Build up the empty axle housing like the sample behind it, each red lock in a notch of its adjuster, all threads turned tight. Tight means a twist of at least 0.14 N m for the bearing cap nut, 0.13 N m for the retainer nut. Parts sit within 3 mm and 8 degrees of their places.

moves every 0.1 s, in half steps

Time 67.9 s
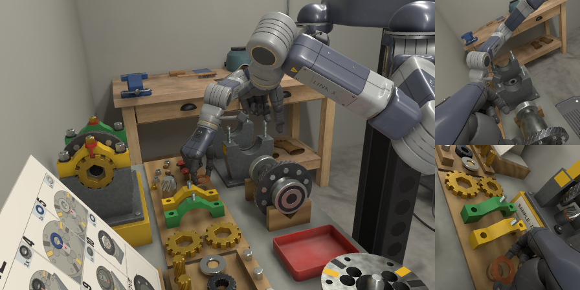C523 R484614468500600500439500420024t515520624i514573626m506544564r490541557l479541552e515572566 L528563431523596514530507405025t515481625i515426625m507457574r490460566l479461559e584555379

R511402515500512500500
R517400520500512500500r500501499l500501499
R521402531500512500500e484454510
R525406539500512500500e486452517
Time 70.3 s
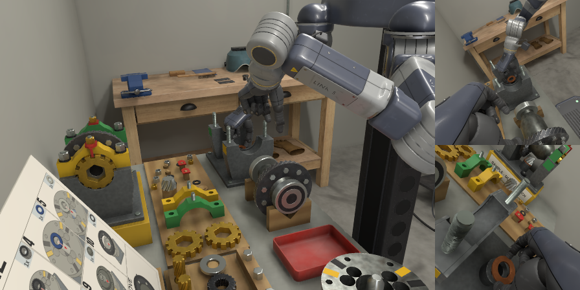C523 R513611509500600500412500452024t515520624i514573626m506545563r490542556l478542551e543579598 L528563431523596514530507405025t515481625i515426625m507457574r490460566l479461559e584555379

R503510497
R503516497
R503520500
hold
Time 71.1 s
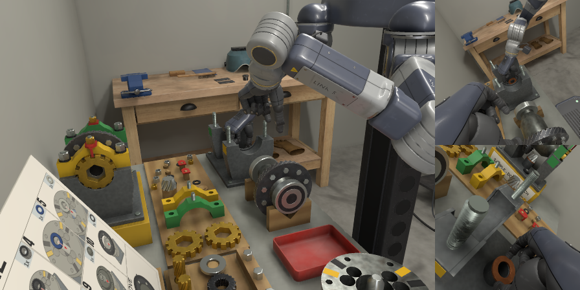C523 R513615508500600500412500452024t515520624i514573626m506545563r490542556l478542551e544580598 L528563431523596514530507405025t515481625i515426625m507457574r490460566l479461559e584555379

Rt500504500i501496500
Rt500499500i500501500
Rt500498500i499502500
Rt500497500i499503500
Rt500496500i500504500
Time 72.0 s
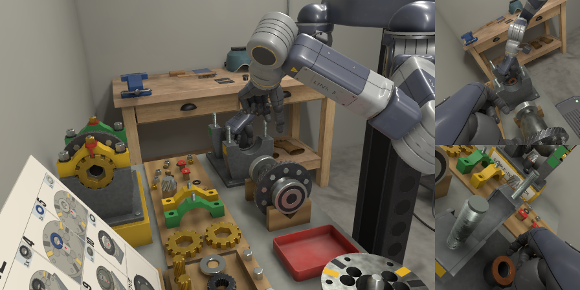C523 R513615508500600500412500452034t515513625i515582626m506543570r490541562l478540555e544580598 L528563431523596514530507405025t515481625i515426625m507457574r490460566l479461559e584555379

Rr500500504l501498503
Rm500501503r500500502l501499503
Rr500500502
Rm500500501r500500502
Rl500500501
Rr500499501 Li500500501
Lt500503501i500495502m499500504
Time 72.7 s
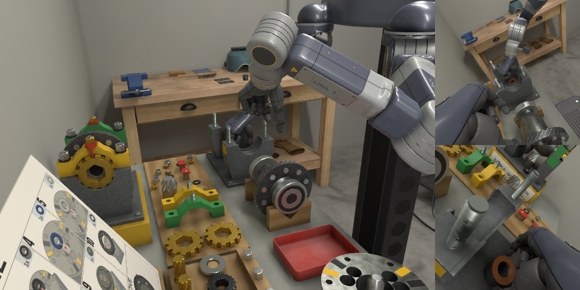C523 R513615508500600500412500452035t515513625i515582626m506544574r490541566l479539559e544580598 L528563431523596514530507405025t515481625i515425625m507457574r490460566l479461559e584555379

Lt500512501i502485502m499497520r500502512l500501504
Lt500523500i502477500m498476541r498489540l500499526
Lt500525498i504480498m498445543r497455553l497476546
Lt500518497i505485497m499449526r497439539l492441537
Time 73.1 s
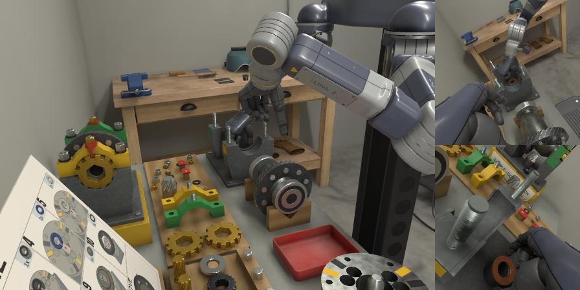C523 R513615508500600500412500452035t515513625i515582626m506544574r490540566l479539559e544580598 L528563431523596514530507405060t515499626i517405627m504444610r489457597l479463579e584555379

Lt500509498m500465508r500453513l491439513
Lm500484500r500477500l497462495
Lr500488498
R502496501t500502500i500498500 Lt500497501i500504501m500503499r500500498l501517505
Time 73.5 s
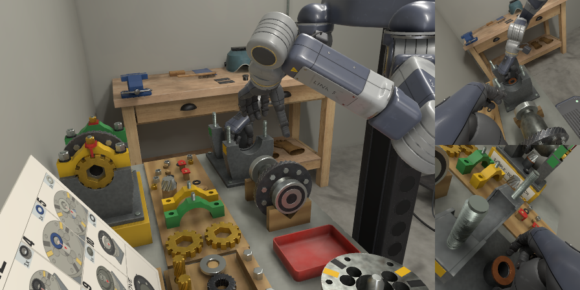C523 R513615508500600500412500452035t515513625i515582626m506544574r490540566l479539559e544580598 L528563431523596514530507405096t515512623i521394624m504395625r488396623l472397603e584555379

R502476501t500504500i500496500m500500499 Lt500488501i500512501m500511500r500509499l500507504e503490497
R500452500t500501500i500498500m499500500 L503500500t500485501i500513501m500512500r500511499l500505503
R495426493m499500500e453482479 Lt500488500i500511500m500512500r500512500l501506501
R486410486m500500501e431470464 Lt500489500i500511500m500512500r500512500l501516502
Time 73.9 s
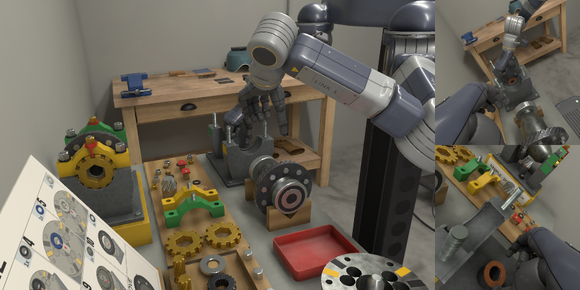C523 R512606508500600500412500452032t515514625i515579626m506543574r490540566l479539559e539578596 L528564431523596514530507405073t515497624i521409626m504408625r488408621l472410609e585554379

R470412470500498500500m501500500e420462452 Lt500488500i500510500m500512500r500512500
R453426453e419458441 Lt500488500i500510500m500512500r500512500l500511500
R439450439500498500500e428460433 Lt500490500i500511500m500512500r500512500l500503500
R429474428500498500500e443468434 Lt500491500i500511500m500510500r500507500l500504500
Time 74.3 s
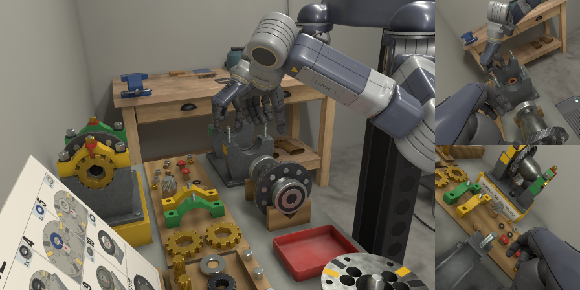C523 R502590498500600500413500451032t515514625i515579626m506543574r490540566l479539559e522569584 L528564431523596514530507405045t515483625i521423626m504424625r488424622l473425610e585554379

R425496427e457480439 Lt500492500i500506500m500505500r500505500l500503500
R424510429499498502500e468486442 Lt500497500i500504500m500503500r500503500
R424522429e475492443 Li500503500m500501500
R425528430499498502500e479494441 L502498501t500497499i500504499m500502499
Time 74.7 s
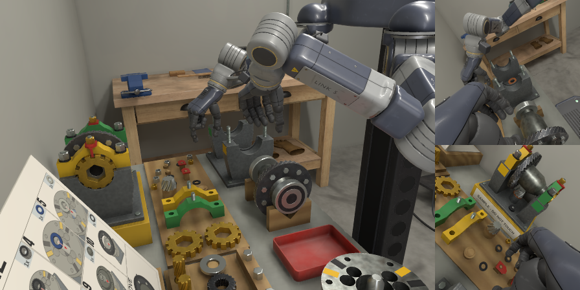C523 R487590484501600500413501450032t515514625i515579626m506543574r490540566l479539559e513565570 L528564431523596514530507405032t515477625i521430626m504430625r488429622l472428610e585554379

R427534432e483496439 Lt500498500i500500499m500501500
R426536433e486496436 Lt500499500i500499500
R429538436499498504500e490496437
R435536444e493496440
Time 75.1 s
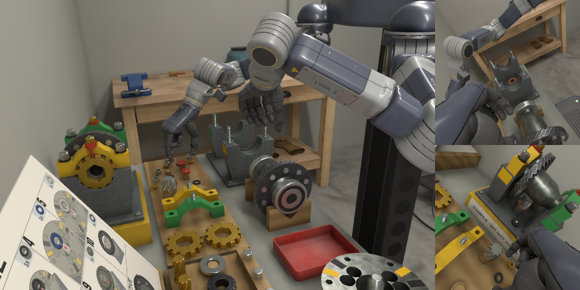C523 R471598468501600500414501449032t515514625i515579626m506543574r490540566l479539559e509563556 L528564430523596514530507405029t515475624i521431625m504431625r488430622l472428610e585554379

R451528459e495496449
R468520473
R483510489499500502500
hold
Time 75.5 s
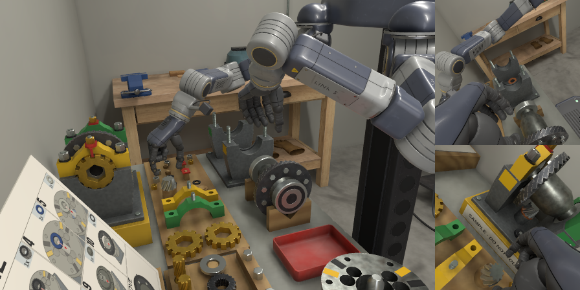C523 R461603459501600500414501448032t515514625i515579626m506543574r490540566l479539559e509562548 L528564430523596514530507405029t515475624i521431625m504431625r488430622l472428610e585554379

hold
hold
hold
R500500503
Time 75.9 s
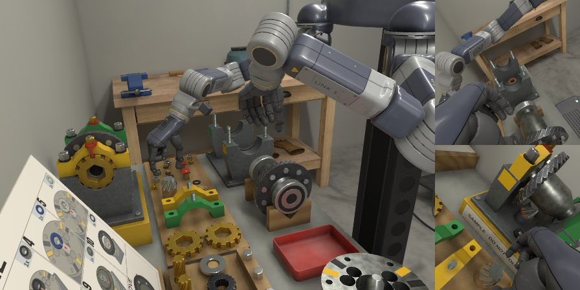C523 R461603459500600500414500448032t515514625i515579626m506543574r490540566l479539559e509562548 L528564430523596514530507405029t515475624i521431625m504431625r488430622l472428610e585554379

R500508503
R502520504
R502528504
R500530503
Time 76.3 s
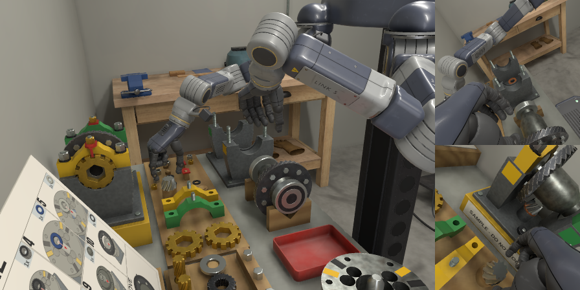C523 R461608460500600500414500448032t515514625i515579626m506543574r490540566l479539559e510564548 L528564430523596514530507405029t515475624i521431625m504431625r488430622l472428610e585554379

R502528501
R503526503500498500500
R503518503
hold
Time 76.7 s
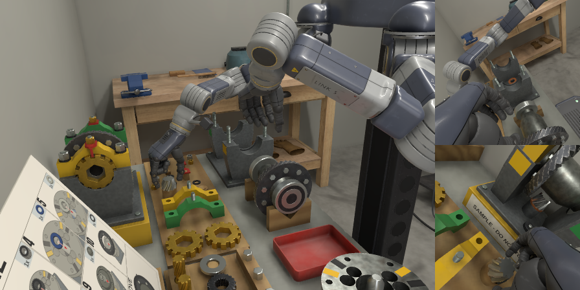C523 R461613460500600500415500448032t515514625i515579626m506543574r490540566l479539559e511567548 L528564430523596514530507405029t515475624i521431625m504431625r488430622l472428610e585554379

R502500501
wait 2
Rt501505500i500495500
hold
Rt500505500i500494500
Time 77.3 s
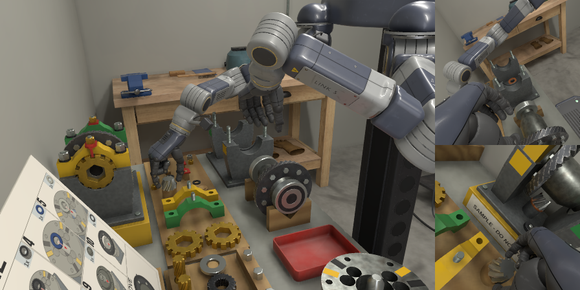C523 R461613459500600500415500448027t515517625i515575626m506543574r490540566l479539559e511567548 L528564430523596514530507405029t515475624i521431625m504431625r488430622l472428610e585554379

Rt500504500i500493500
Rt500504500i500493500
Rt500504500i500497500
Rt500505500i500499499
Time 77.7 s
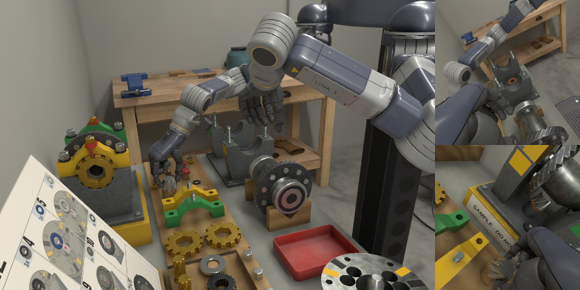C523 R461613459500600500415500448020t515522625i515571626m507543574r490540566l479539559e511567548 L528564430523596514530507405029t515475624i521431625m504431625r488430622l472428610e585554379

Rt500508498i501489497m500500499r500500499
Rt501516496i502480495m500500497r500500497l500501498
Rt502522494i504474492l501500497
Rt502522494m500500497r500500497l501500497
Rm500500497r500500497l501501497
